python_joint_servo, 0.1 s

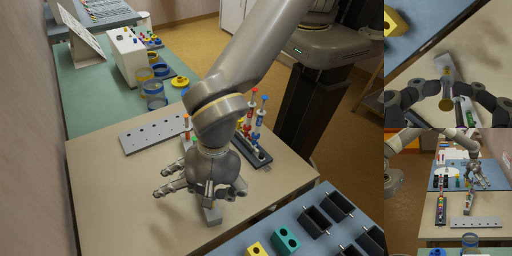R joints -47 56 -19 73 2 63 40, 609 391 104, 0 0 -100, 84 -54 0, 19, tips 0 -23 158, 30 124 157, 0 20 160, -30 125 157. Torso joints 872. Base. Camera 727 634 599, -22 -68 -70, -94 34 -4
arm.servo_j([-0.815, 0.979, -0.330, 1.276, 0.037, 1.101, 0.695])
arm.gripper.move(0.019)
arm.move_thumb(0.000, -0.023, 0.158)
arm.move_index(0.030, 0.124, 0.157)
arm.move_middle(0.000, 0.020, 0.160)
arm.move_ring(-0.030, 0.125, 0.157)
torso.move(0.872)
base.move(0.000, 0.000, 0.000)

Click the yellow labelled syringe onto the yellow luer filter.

arm.gripper.move(0.012)
arm.move_thumb(0.000, -0.020, 0.158)
arm.move_middle(0.000, 0.015, 0.160)
arm.move_ring(-0.030, 0.124, 0.158)
